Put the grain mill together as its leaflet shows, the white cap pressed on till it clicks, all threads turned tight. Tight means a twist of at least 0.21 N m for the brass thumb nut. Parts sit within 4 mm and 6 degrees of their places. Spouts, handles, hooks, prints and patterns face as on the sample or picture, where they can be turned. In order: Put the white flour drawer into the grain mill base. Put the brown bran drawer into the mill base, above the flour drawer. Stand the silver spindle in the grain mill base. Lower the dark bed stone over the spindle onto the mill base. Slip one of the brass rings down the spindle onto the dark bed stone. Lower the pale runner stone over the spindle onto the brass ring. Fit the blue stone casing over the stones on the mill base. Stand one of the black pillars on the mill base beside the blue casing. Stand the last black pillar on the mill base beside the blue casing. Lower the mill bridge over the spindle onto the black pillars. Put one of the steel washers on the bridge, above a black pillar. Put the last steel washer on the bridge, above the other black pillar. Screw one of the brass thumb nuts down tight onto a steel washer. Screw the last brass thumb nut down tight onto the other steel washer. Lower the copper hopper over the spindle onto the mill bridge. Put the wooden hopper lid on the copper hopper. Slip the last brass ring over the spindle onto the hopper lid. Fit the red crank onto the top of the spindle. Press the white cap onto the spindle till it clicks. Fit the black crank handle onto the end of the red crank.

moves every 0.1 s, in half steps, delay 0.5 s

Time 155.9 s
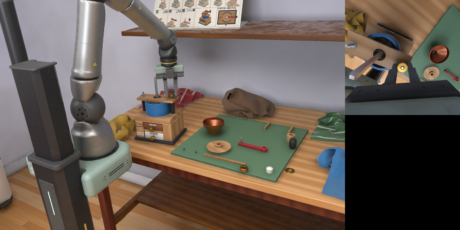C523 R494615567499600501600501497026e444505512

R500500500500600500500
R500500500500600500500
R500500500500600500500
R500500500500600500500
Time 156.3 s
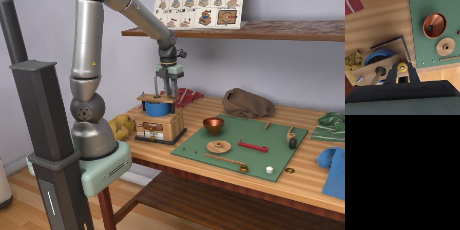C523 R494616567500600501570501429026e442505514

R500500500500600500500e504500498
R500500500500600500500
R500500500500600500500
R500500500500600500500
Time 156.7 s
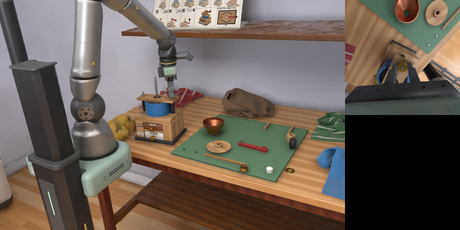C523 R494616567501600501501501400026e441505515

R500500500500600500500
R500500500500600500500
R500500500500600500500
R500500500500592500510
